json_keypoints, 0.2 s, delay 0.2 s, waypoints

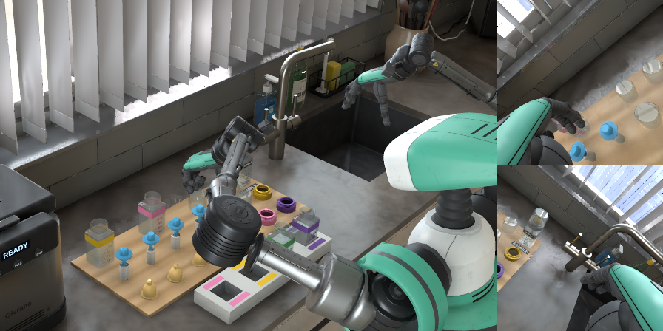R 463 -348 254, 0 0 -100, 100 0 0, 96, tips 15 -12 123, 21 106 124, 4 106 125, -13 107 122, -28 104 102. L 586 81 152, -1 1 -100, -100 -2 1, 63, tips 15 -8 124, 23 -86 125, 6 -86 125, -10 -40 66, -22 -39 60. Base. Camera -423 1208 1131, 53 -67 -51, -76 -65 7
{"right": {"points": [462.4, -347.3, 374.4, 404.9, -347.6, 254.1, 520.9, -347.5, 254.7], "thumb": [15.0, -12.0, 123.1], "index": [21.1, 105.6, 124.2], "middle": [4.0, 106.3, 125.3], "ring": [-12.5, 106.7, 121.6], "little": [-28.1, 104.4, 102.2]}, "left": {"points": [586.4, 80.4, 271.7, 543.9, 80.8, 152.0, 627.3, 82.1, 151.4], "thumb": [15.0, -7.5, 124.5], "index": [23.5, -85.8, 125.3], "middle": [5.9, -86.2, 125.4], "ring": [-10.2, -39.9, 65.9], "little": [-21.7, -38.6, 59.6]}, "base": [0.0, 0.0, 0.000]}

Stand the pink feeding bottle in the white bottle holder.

{"right": {"points": [462.9, -347.4, 374.4, 404.8, -347.4, 254.5, 520.8, -347.4, 254.4]}, "left": {"points": [679.5, 119.0, 262.7, 636.6, 120.9, 143.2, 719.9, 123.1, 142.3], "thumb": [15.2, -8.0, 124.4], "index": [23.5, -85.2, 125.3], "middle": [5.8, -85.6, 125.5], "ring": [-10.3, -40.9, 64.5], "little": [-21.4, -38.6, 59.7]}, "base": [0.4, 0.1, -0.001]}
